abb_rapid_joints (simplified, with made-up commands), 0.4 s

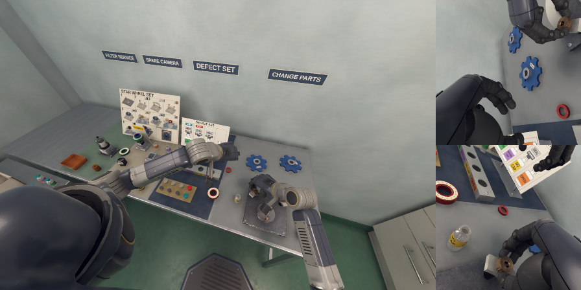R joints 51 12 -70 102 30 -66 -26, 446 -46 948, 8 9 -99, 68 72 12, 16, tips 12 32 123, 25 63 125, 6 63 124, -10 41 57, -22 41 52. L joints 54 53 -89 111 32 -60 -19, 512 117 1053, 51 25 -82, -44 90 0, 35, tips 15 -22 125, 24 -72 125, 7 -72 125, -10 -40 66, -21 -39 60. Torso joints 714. Base. Camera 109 25 1575, 65 21 -73, 31 -95 0
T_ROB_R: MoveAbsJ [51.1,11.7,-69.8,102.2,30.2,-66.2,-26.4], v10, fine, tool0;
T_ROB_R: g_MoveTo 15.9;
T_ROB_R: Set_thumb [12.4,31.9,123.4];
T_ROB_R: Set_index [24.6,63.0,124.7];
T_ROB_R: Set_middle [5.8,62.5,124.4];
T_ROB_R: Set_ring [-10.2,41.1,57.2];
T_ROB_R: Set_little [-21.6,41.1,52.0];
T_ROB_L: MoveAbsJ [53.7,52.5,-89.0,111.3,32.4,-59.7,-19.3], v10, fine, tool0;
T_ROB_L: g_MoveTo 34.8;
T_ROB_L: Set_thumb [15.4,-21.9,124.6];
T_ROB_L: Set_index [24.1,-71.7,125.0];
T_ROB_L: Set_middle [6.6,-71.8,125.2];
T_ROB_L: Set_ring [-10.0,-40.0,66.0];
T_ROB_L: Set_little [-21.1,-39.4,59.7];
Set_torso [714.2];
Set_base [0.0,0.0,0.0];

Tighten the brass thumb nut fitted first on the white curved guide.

T_ROB_R: MoveAbsJ [50.3,4.2,-69.5,105.4,13.9,-63.9,-13.3], v80, fine, tool0;
T_ROB_R: g_MoveTo 0.5;
T_ROB_R: Set_thumb [21.3,64.1,109.3];
T_ROB_R: Set_index [20.6,46.0,118.7];
T_ROB_R: Set_middle [5.2,47.8,117.6];
T_ROB_R: Set_ring [-10.2,42.2,56.0];
T_ROB_R: Set_little [-21.6,42.1,51.0];
T_ROB_L: MoveAbsJ [53.6,52.5,-88.9,111.2,32.4,-59.6,-19.4], v10, fine, tool0;
T_ROB_L: Set_thumb [15.3,-22.0,124.6];
T_ROB_L: Set_middle [6.6,-71.9,125.2];
T_ROB_L: Set_ring [-10.1,-39.5,65.2];
T_ROB_L: Set_little [-20.8,-39.4,59.9];
Set_base [0.1,0.1,0.0];
